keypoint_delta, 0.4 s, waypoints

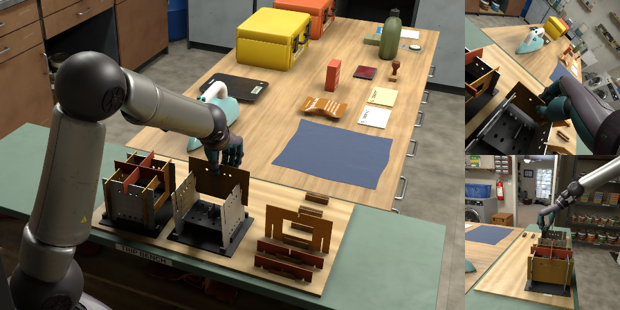R -19 732 1104, 3 100 8, 25 -9 96, 0, tips 16 39 124, 23 52 125, 4 50 125, -12 48 122, -28 49 109. Base. Camera 886, 1 53 85, 100 -2 0

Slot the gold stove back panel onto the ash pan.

R502511494504499507504498507t500520492i497486493m500497499r500497499l500501500
